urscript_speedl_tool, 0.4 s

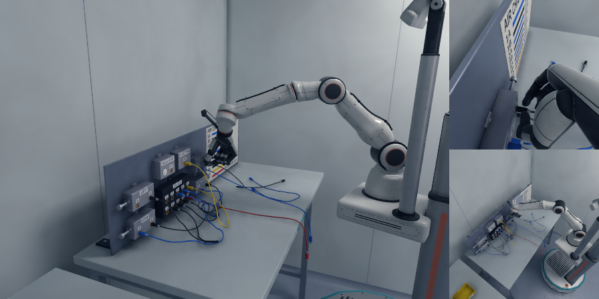R -68 477 1496, -51 86 -1, 49 30 82, 4, tips 19 48 154, 25 83 157, 9 64 90, -14 61 79, -32 59 72. Base. Camera 1471, 0 26 97, 100 -1 0

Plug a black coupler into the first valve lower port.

speedl(in_tool([-0.037, 0.008, -0.060, 0.00, 0.00, 0.00]), a=5)
rq_move(233)
set_thumb([0.010, -0.003, 0.002])
set_index([0.000, 0.007, -0.002])
set_middle([0.000, -0.004, 0.031])
set_ring([0.000, -0.006, 0.022])
set_little([0.002, -0.006, 0.018])
set_base([0.000, 0.000, 0.000])
